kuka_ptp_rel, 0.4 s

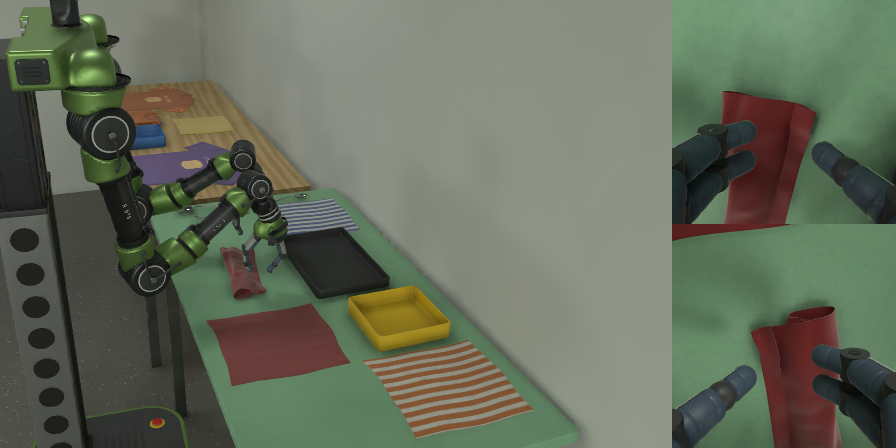R joints -17 4 119 -9 -99 -161, 450 -111 79, -25 3 -97, -96 9 25, 39, tips 0 -28 146, 12 28 147, -12 27 147. L joints -15 6 116 -6 -98 -167, 468 120 78, -25 0 -97, 97 0 -25, 39, tips 0 28 145, 12 -28 147, -12 -27 147. Torso joints 637. Base. Camera 84 -1785 1014, 30 86 -43, 95 -31 3

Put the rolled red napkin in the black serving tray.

R: PTP_REL {A1 -0.28, A2 -0.28, A3 0.39, A4 -0.40, A5 0.21, A6 0.10}
R: GRIP(39.9)
L: PTP_REL {A1 0.07, A2 -0.31, A3 0.48, A4 0.08, A5 0.46, A6 0.03}
L: GRIP(39.9)
